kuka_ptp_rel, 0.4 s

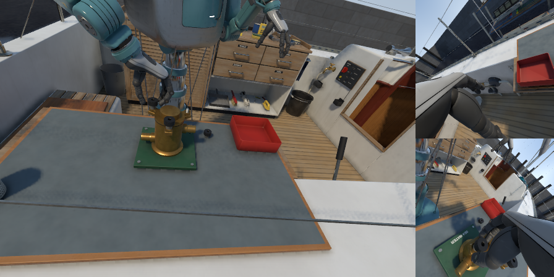R joints -19 76 -7 110 99 -42 -61, 314 -360 173, -1 -2 -100, 44 90 -2, 34, tips 16 22 124, 24 71 126, 6 71 125. L joints 6 7 -15 143 -4 -107 15, 368 179 285, 0 0 -100, -100 0 0, 96, tips 15 12 123, 21 -106 124, 4 -106 125. Torso joints 374. Base. Camera 721 -654 464, -43 65 -63, 73 66 19

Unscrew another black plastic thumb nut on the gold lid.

R: PTP_REL {A1 -17.04, A2 -6.78, A3 15.06, A4 9.80, A5 -35.46, A6 6.66, A7 48.58}
R: GRIP(34.4)
L: PTP_REL {A1 -0.13, A2 0.02, A3 -0.08, A4 0.21, A5 -0.10, A6 -0.03, A7 0.03}
